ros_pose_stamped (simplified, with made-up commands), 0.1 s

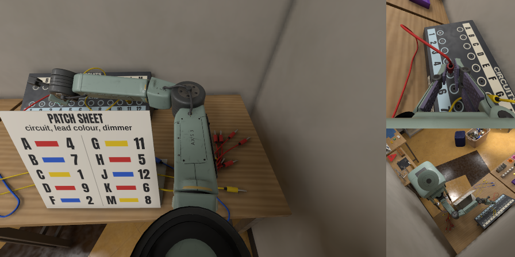R 764 523 954, 51 68 -53, 84 -24 49, 15. Base. Head -2 47. Camera 236 -3 1313, 68 -2 -73, -4 -100 0
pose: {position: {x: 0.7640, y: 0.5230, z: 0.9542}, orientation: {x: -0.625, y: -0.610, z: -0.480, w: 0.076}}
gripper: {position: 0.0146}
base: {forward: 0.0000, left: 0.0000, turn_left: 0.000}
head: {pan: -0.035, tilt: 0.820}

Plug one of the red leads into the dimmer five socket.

pose: {position: {x: 0.7700, y: 0.5228, z: 0.9432}, orientation: {x: -0.626, y: -0.610, z: -0.480, w: 0.076}}
gripper: {position: 0.0004}
base: {forward: 0.0000, left: 0.0001, turn_left: 0.000}
